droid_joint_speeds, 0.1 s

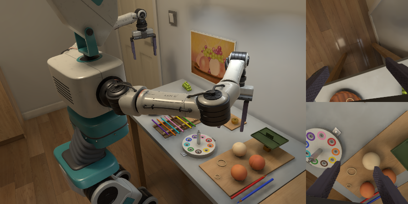R joints 104 71 -98 96 -85 109 -2, 390 -447 125, -22 -10 -97, 45 -89 -1, 74. L joints 109 35 -103 53 -77 99 -95, 589 340 196, 0 0 -100, 93 -36 0, 128. Torso joints 298. Base. Camera -291 -864 702, 52 69 -50, 76 -64 -9

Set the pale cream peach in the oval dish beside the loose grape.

[-0.13, 0.10, -0.04, -0.25, -0.23, -0.12, -0.42, 0.42, 0.00, 0.01, 0.00, 0.01, 0.00, 0.00, 0.00, 0.00, 0.000, 0.000, 0.000, 0.00]
